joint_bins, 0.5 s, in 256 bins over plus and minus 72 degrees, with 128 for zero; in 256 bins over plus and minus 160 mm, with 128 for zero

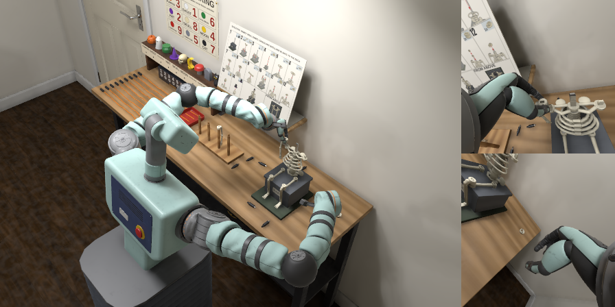R joints 63 106 -57 116 101 -53 41, 483 -386 191, -1 1 -100, 99 16 -1, 14, tips 12 21 104, 13 59 105, 5 37 62. L joints 110 32 -81 81 90 -88 139, 619 -46 257, 17 -37 -91, -89 -45 1, 5, tips 13 -26 105, 13 -50 106, 5 -37 55. Torso joints 214. Base. Camera -436 -876 1409, 50 54 -68, 74 -67 1

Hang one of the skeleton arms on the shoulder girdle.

128 128 128 128 128 128 128 45 128 128 128 128 128 128 128 128 128 127 125 127 125 125 129 128 0 127 128 128 128 128 128 128 127 127 128 128 128 128
